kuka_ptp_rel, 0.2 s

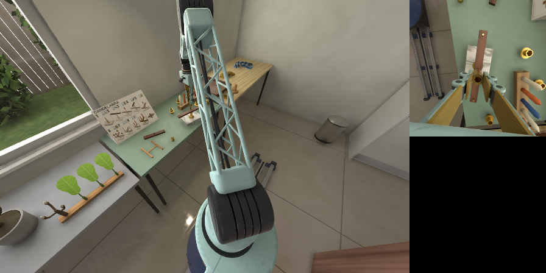R joints 40 54 74 0 52 -117, 757 -610 960, 0 0 -100, 97 -23 0, 26. Torso joints 172. Base. Camera 28 146 1602, 42 -55 -72, -80 -60 0

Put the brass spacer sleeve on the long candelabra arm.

PTP_REL {A1 0.00, A2 1.31, A3 0.58, A4 0.00, A5 -1.91, A6 0.01}
GRIP(0.0)
